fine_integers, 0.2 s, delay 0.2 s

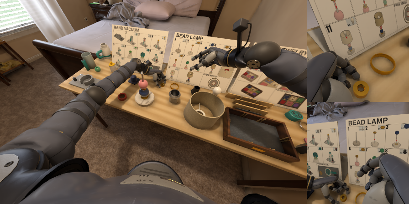R 579 -101 243, 11 76 -64, 99 -14 0, 43, tips 15 7 125, 15 87 126, 6 44 74, -10 40 66, -21 39 59. L 669 40 14, -35 -51 -79, -82 57 0, 27, tips 15 -18 124, 15 -76 125, 7 -43 74, -10 -40 66, -21 -39 60. Base. Camera 124 12 508, 60 10 -79, 16 -99 0
57938,-10091,24341,-18374,-15953,-8582,4309,1514,702,12470,1518,8659,12563,608,4363,7418,-987,4015,6566,-2143,3886,5934,66881,4020,1441,11751,-22347,4099,2708,1524,-1754,12421,1504,-7601,12521,657,-4323,7376,-982,-4007,6566,-2095,-3874,5964,0,0,0

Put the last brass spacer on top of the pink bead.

57954,-10107,24332,-18374,-15950,-8582,4302,1543,662,12467,1520,8672,12563,610,4380,7358,-995,4029,6523,-2117,3890,5938,66882,4027,1426,11755,-22352,4094,1740,1552,-2466,12427,1509,-6844,12524,659,-4339,7350,-990,-4025,6510,-2068,-3867,5964,-6,0,-4
